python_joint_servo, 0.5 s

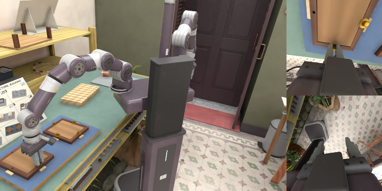R joints 53 -10 50 110 0 29 -52, 222 -401 173, 1 -1 -100, -1 -100 1, 71. L joints 115 57 17 60 0 47 -75, -159 652 66, 1 -1 -100, 65 -76 1, 11. Torso joints 794. Base. Camera -978 587 786, 79 -41 -46, -44 -90 6
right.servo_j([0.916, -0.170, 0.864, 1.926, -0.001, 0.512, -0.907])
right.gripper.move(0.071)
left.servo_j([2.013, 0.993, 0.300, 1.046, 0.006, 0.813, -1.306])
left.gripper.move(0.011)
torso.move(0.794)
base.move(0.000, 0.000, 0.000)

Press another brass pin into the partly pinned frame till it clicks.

right.servo_j([0.915, -0.172, 0.864, 1.928, -0.002, 0.512, -0.905])
left.servo_j([2.012, 1.017, 0.303, 1.034, 0.005, 0.799, -1.305])
left.gripper.move(0.000)
